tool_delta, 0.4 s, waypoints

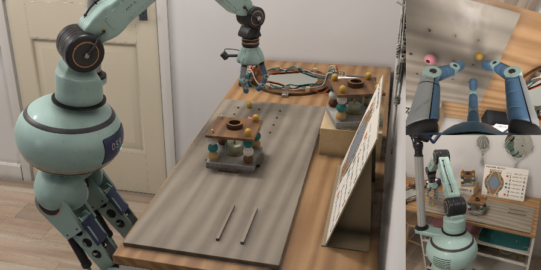R 142 763 2048, 0 100 -1, 57 1 82, 38, tips 0 -27 147, 23 13 147, -24 13 146. Base. Camera 1640, -1 42 91, 100 3 0

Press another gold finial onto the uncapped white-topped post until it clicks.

R509512524499501507499i500500500m500500500 B499500500
